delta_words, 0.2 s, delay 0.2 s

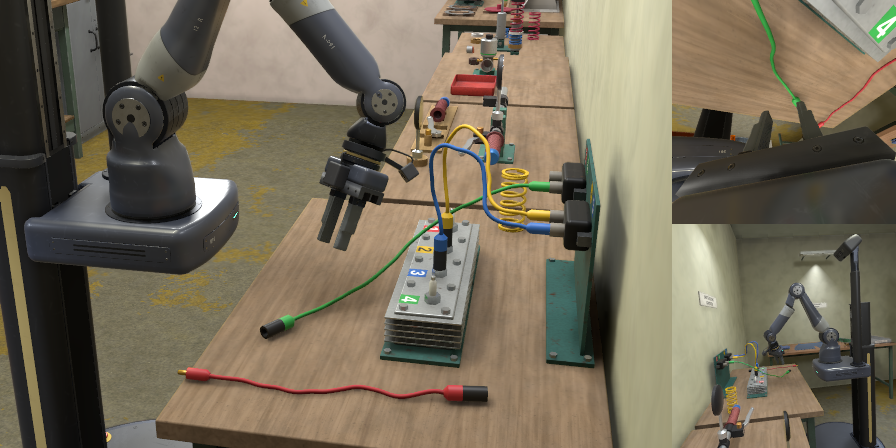R -6 542 1308, -33 90 -29, 54 -7 -84, 38. Base. Camera 659, 0 37 93, 100 0 0

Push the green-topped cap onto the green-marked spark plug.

R left 53 down 45 near 61 tipnear 3 ccw 9 tipleft 9 B500500500
